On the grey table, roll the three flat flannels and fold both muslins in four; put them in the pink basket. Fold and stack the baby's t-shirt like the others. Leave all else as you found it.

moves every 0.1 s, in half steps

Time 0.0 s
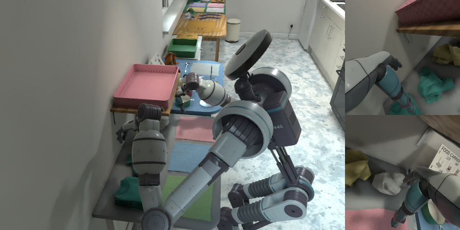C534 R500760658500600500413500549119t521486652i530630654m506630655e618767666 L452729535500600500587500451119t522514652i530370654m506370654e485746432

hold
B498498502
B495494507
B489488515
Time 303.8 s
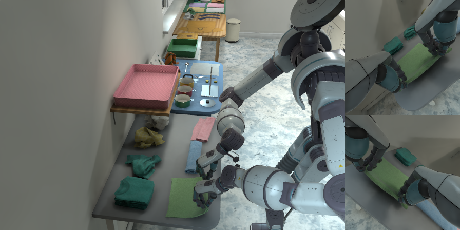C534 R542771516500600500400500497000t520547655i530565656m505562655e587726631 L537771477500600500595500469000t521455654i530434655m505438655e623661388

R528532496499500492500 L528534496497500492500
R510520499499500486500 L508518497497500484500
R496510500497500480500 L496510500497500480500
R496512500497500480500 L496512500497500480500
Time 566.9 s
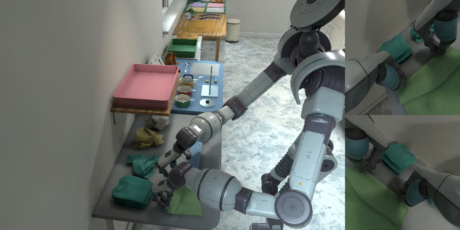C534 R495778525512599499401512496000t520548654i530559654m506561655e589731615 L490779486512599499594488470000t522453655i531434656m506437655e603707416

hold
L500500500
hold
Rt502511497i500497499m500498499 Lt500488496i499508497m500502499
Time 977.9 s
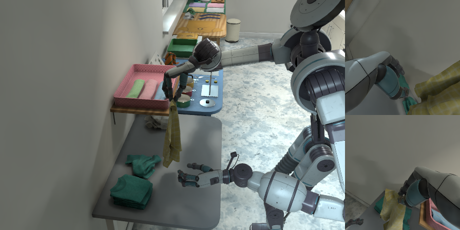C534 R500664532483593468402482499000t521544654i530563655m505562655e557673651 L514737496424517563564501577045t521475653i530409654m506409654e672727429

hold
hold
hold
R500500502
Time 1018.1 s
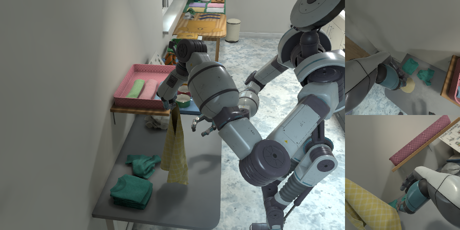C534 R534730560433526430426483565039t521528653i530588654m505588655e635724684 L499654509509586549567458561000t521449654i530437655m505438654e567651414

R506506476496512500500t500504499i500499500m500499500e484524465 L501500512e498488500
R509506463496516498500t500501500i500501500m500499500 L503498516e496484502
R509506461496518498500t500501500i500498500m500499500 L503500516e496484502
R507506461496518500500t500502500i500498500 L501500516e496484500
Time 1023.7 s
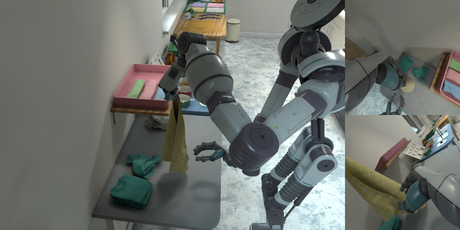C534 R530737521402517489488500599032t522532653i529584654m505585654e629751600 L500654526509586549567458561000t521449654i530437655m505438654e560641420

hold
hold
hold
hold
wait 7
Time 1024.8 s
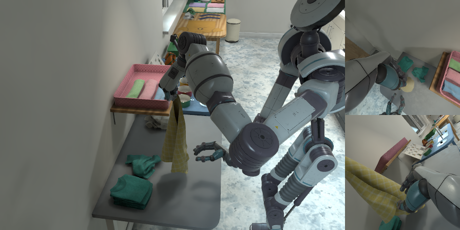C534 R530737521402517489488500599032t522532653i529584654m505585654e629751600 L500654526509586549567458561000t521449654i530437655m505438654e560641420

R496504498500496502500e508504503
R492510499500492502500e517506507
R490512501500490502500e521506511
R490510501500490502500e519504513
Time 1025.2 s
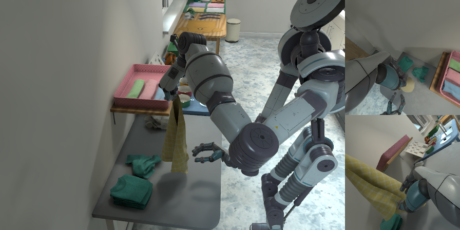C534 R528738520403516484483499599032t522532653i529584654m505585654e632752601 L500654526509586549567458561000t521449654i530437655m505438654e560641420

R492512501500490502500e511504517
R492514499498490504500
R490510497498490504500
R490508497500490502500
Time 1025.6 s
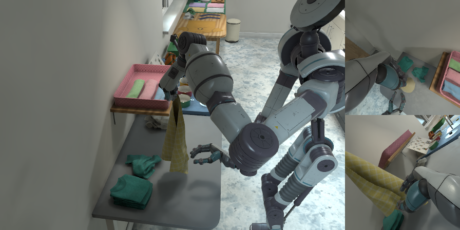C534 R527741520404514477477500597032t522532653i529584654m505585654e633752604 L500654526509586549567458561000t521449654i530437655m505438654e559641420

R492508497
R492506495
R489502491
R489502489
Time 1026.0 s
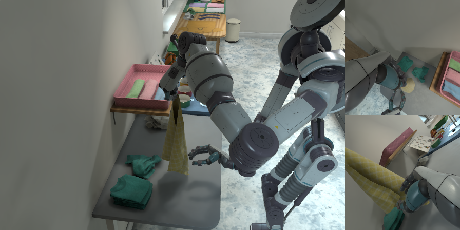C534 R525742518404514475475499597032t522532653i529584654m505585654e631752605 L500654526509587549567458561000t521449654i530437655m505438654e559641421

R489502489
R489500491
R489500491
R491500491
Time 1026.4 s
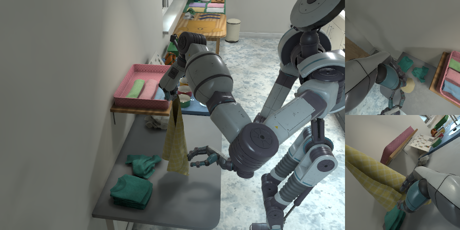C534 R523742516404514475475499597032t522532653i529584654m505585654e630752602 L500654526509587549567458561000t521449654i530437655m505438654e559641421

R491502489
R491500489
R489500491e478492498
R489500491e468490502
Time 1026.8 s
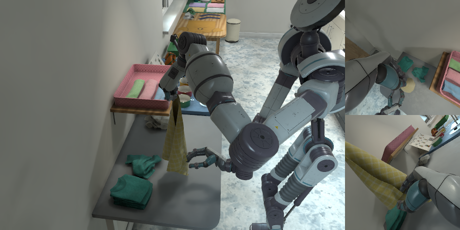C534 R521742514404514475475499597032t522532653i529584654m505585654e628751600 L500654526509586549567458561000t521449654i530437655m505438654e559641421

R487498489e466488502
R487498489e470490500
R489496489e468488500
R489498489e470488500
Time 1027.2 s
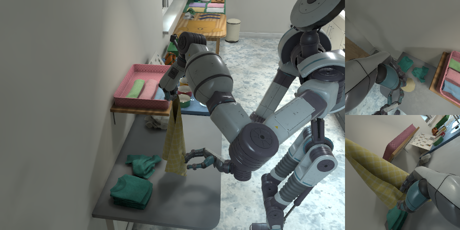C534 R518742512404514475475499597032t522532653i529584654m505585654e621748601 L500654526509587549567458561000t521449654i530437655m505438654e560641421

R489498489e470488498
R487498489e470488498
R487498489e470488500
R489496491e470488500
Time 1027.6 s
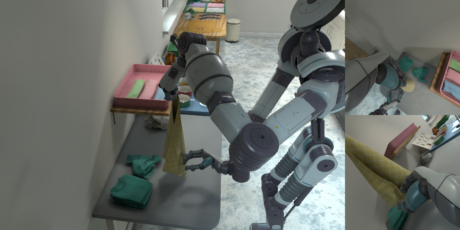C534 R516741510404514475475499597032t522532653i529584654m505585654e615746600 L500654526509587549567458561000t521449654i530437655m505438654e560641420

R491494493e470486502
R492492495e472488502
R490488495e480490501
R492492495
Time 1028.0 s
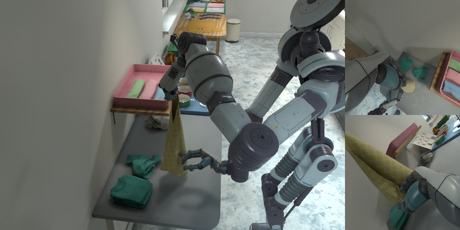C534 R514740508404514475475499597032t522532653i529584654m505585654e610744600 L500654526509587549567458561000t521449654i530437655m505438654e559641421

hold
hold
hold
R500498500
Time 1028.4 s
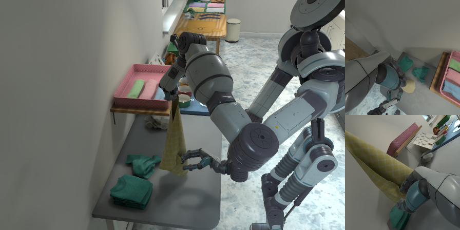C534 R514739508404514475475499597032t522532653i529584654m505585654e609743599 L500654526509586549567458561000t521449654i530437655m505438654e559641420

hold
hold
hold
R502498500
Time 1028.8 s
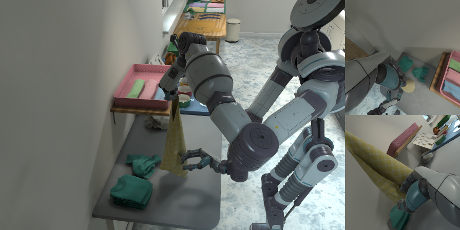C534 R514739508404514475475499597032t522532653i529584654m505585654e609743599 L500654526509586549567458561000t521449654i530437655m505438654e559641420

hold
hold
hold
hold
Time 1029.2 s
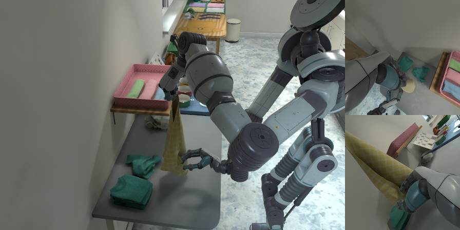C534 R514739508404514475475499597032t522532653i529584654m505585654e609743599 L500654526509586549567458561000t521449654i530437655m505438654e559641420

hold
hold
hold
hold
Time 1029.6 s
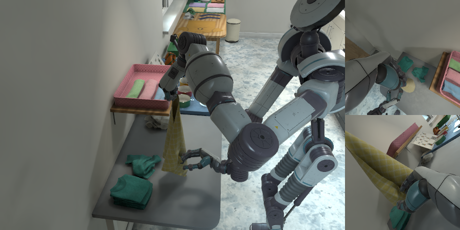C534 R514739508404514475475499597032t522532653i529584654m505585654e609743599 L500654526509586549567458561000t521449654i530437655m505438654e559641420

hold
hold
hold
hold
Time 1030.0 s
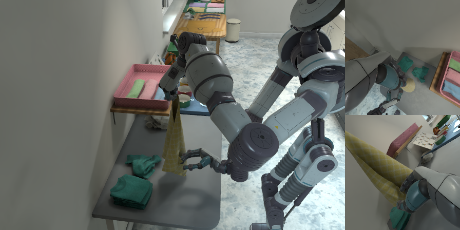C534 R514739508404514475475499597032t522532653i529584654m505585654e609743599 L500654526509586549567458561000t521449654i530437655m505438654e559641420

hold
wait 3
R502500506
R505500512
R505500516
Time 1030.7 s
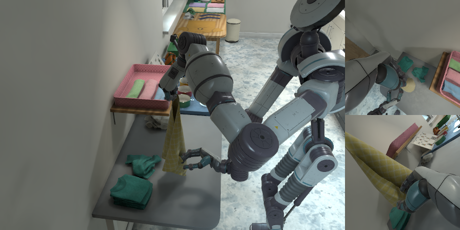C534 R514739509404514475475499597032t522532653i529584654m505585654e609744600 L500654526509586549567458561000t521449654i530437655m505438654e559641420

R505500518
R505500516
R507502516e521510513
R505502516e529512508
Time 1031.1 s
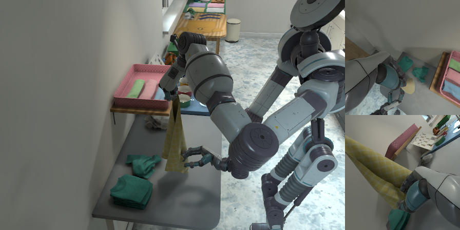C534 R515739512404514475475499597032t522532653i529584654m505585654e611745603 L500654526509586549567458561000t521449654i530437655m505438654e560641420

R505504518e531514510
R505500518
R505504518
hold
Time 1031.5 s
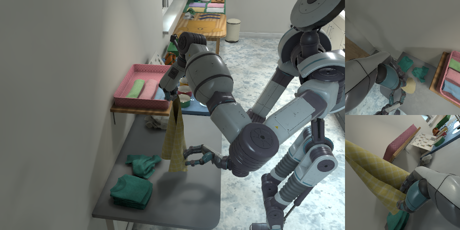C534 R517739516404514475475499597032t522532653i529584654m505585654e616747606 L500654526509586549567458561000t521449654i530437655m505438654e560641420

hold
R500500500
hold
hold
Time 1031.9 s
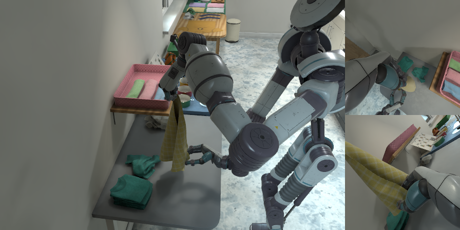C534 R516739516404514475475499597032t522532653i529584654m505585654e616747606 L500654526509586549567458561000t521449654i530437655m505438654e559641420

hold
hold
hold
hold
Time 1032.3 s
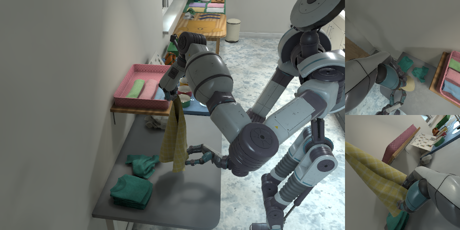C534 R516739517404514475475499597032t522532653i529584654m505585654e616747606 L500654526509586549567458561000t521449654i530437655m505438654e559641420

hold
hold
hold
hold
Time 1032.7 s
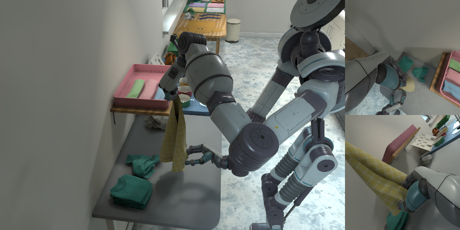C534 R516739517404514475475499597032t522532653i529584654m505585654e616747606 L500654526509586549567458561000t521449654i530437655m505438654e559641420

hold
hold
hold
hold
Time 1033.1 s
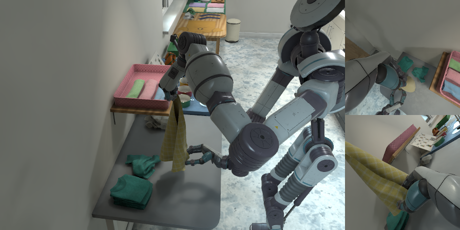C534 R516739517404514475475499597032t522532653i529584654m505585654e616747606 L500654526509586549567458561000t521449654i530437655m505438654e559641420

hold
hold
hold
hold
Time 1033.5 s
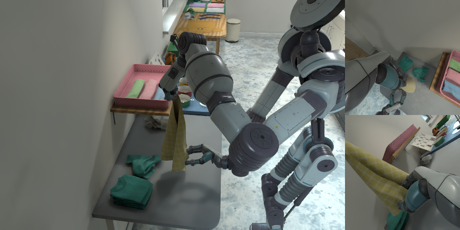C534 R516739517404514475475499597032t522532653i529584654m505585654e616747606 L500654526509586549567458561000t521449654i530437655m505438654e559641420

hold
R496502500m500499500
R492504501t500504500i500497500m500496500
R492504501i500496500
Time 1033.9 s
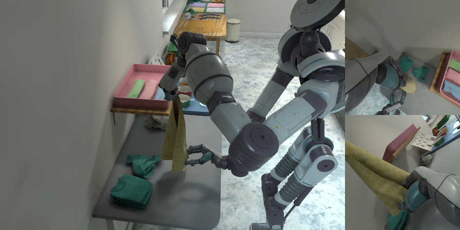C534 R516740517404514475475499597030t522533653i529584654m505583655e616747606 L500654526509586549567458561000t521449654i530437655m505438654e559641420

Rt500501500i501500500m500499500
Rt500505499i500498500m500498500
Rt500509498i500495499m500497499
Rt500510498i500494499
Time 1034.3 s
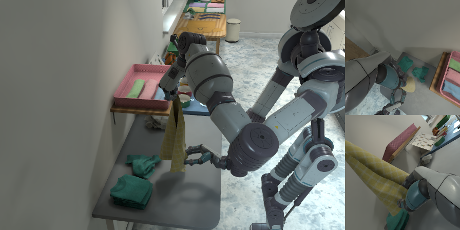C534 R515740517404514475475499597020t522539652i530580654m505580654e616747606 L500654526509586549567458561000t521449654i530437655m505438654e559641420

Rt500507498i500495499m500497499
Rt500504499i500497499
Rm500497500
Rt500502500i500498500
hold
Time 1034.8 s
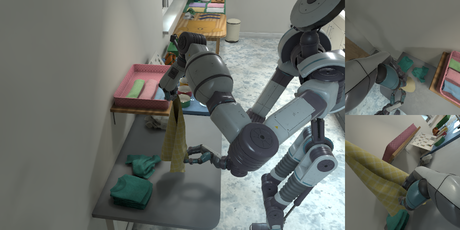C534 R515740517404514475475499597008t522546651i530574653m506576654e616747606 L500654526509586549567458561000t521449654i530437655m505438654e559641420

Rt500502500i500498500m500499500
Rt500502500i500498500m500498500
Rt500502500i500498500
Rt500502500i500498500m500498500
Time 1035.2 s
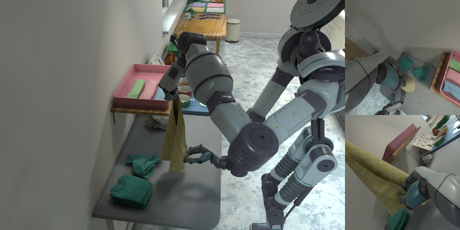C534 R515740517404514475475499597003t522549651i530571653m506574654e616747606 L500654526509586549567458561000t521449654i530437655m505438654e559641420

Rt500502500i500498500m500498500
Rt500502500i500498500m500498500
Rt500502500m500498500
Rt500502499i500498499m500498499
Rt500503499i500497499m500498499
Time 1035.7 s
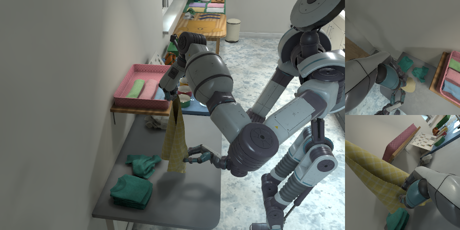C534 R515740517404514475475499597000t522551651i530570653m506571653e616747606 L500654526509586549567458561000t521449654i530437655m505438654e559641420

hold
hold
hold
hold
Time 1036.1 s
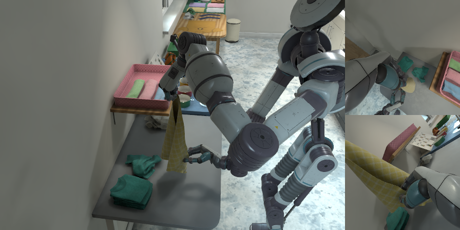C534 R515740517404514475475499597000t522551651i530569653m506570653e616747606 L500654526509586549567458561000t521449654i530437655m505438654e559641420

hold
hold
hold
hold
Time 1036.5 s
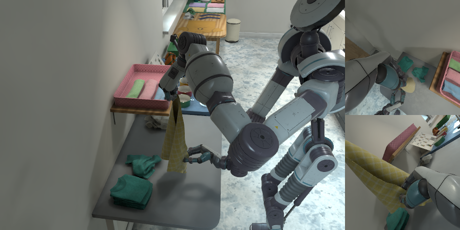C534 R515740517404514475475499597000t522551651i530569653m506570653e616747606 L500654526509586549567458561000t521449654i530437655m505438654e559641420

hold
hold
hold
hold
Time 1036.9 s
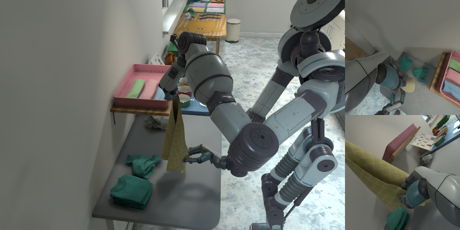C534 R515740517404514475475499597000t522551651i530569653m506570653e616747606 L500654526509586549567458561000t521449654i530437655m505438654e559641420

hold
hold
hold
hold
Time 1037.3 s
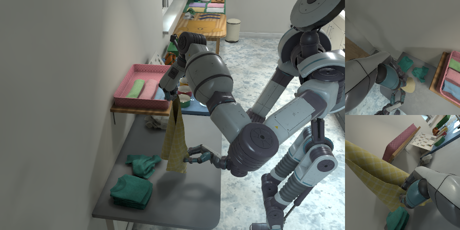C534 R515740517404514475475499597000t522551651i530569653m506570653e616747606 L500654526509586549567458561000t521449654i530437655m505438654e559641420

hold
hold
hold
hold
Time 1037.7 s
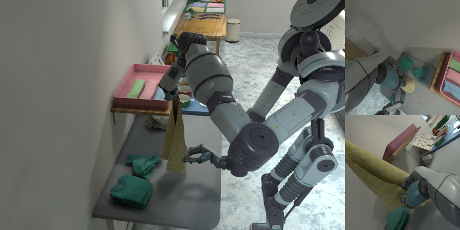C534 R515740517404514475475499597000t521551651i530569653m506570653e616747606 L500654526509586549567458561000t521449654i530437655m505438654e559641420

hold
hold
hold
hold
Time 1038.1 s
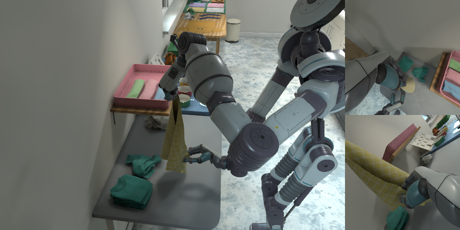C534 R515740517404514475475499597000t521551651i530569653m506570653e616747606 L500654526509586549567458561000t521449654i530437655m505438654e559641420

hold
hold
hold
hold
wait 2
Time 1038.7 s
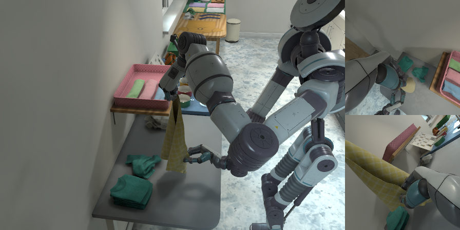C534 R515740517404514475475499597000t521551651i530569653m506570653e616747606 L500654526509586549567458561000t521449654i530437655m505438654e559641420

hold
hold
hold
hold
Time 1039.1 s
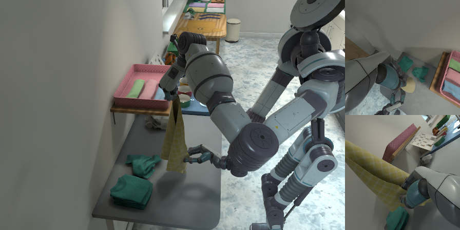C534 R515740517404514475475499597000t521551651i530569653m506570653e616747606 L500654526509586549567458561000t521449654i530437655m505438654e559641420

hold
hold
hold
hold
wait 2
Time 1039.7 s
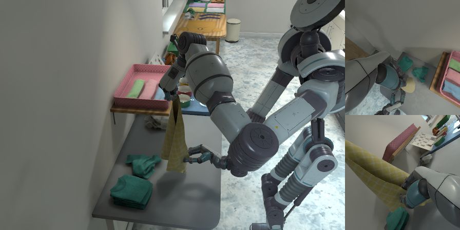C534 R515740517404514475475499597000t521551651i530569653m506570653e616747606 L500654526509586549567458561000t521449654i530437655m505438654e559641420

hold
hold
hold
hold
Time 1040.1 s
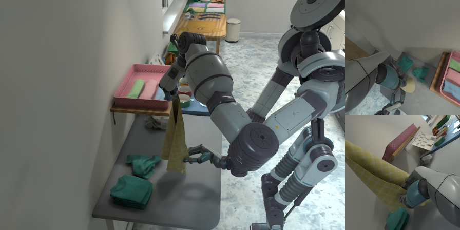C534 R515740517404514475475499597000t521551651i530569653m506570653e616747606 L500654526509586549567458561000t521449654i530437655m505438654e559641420

hold
hold
hold
hold
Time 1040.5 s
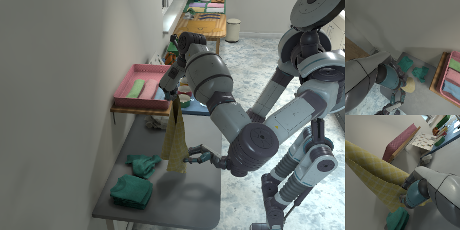C534 R515740517404514475475499597000t521551651i530569653m506570653e616747606 L500654526509586549567458561000t521449654i530437655m505438654e559641420

hold
hold
hold
hold
hold
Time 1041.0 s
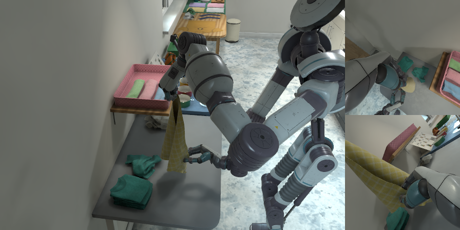C534 R515740517404514475475499597000t521551651i530569653m506570653e616747606 L500654526509586549567458561000t521449654i530437655m505438654e559641420

hold
hold
hold
hold
hold
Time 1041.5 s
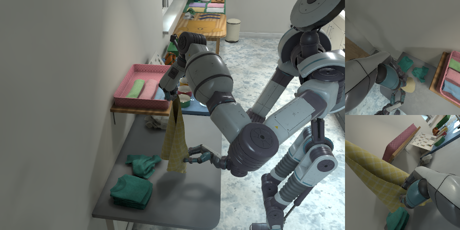C534 R515740517404514475475499597000t521551651i530569653m506570653e616747606 L500654526509586549567458561000t521449654i530437655m505438654e559641420

hold
hold
hold
hold
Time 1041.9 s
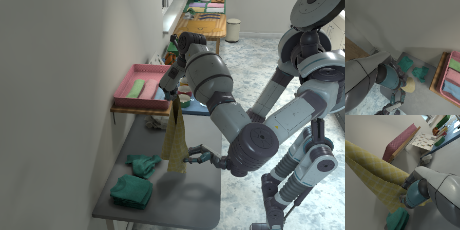C534 R515740517404514475475499597000t521551651i530569653m506570653e616747606 L500654526509586549567458561000t521449654i530437655m505438654e559641420

hold
hold
hold
hold
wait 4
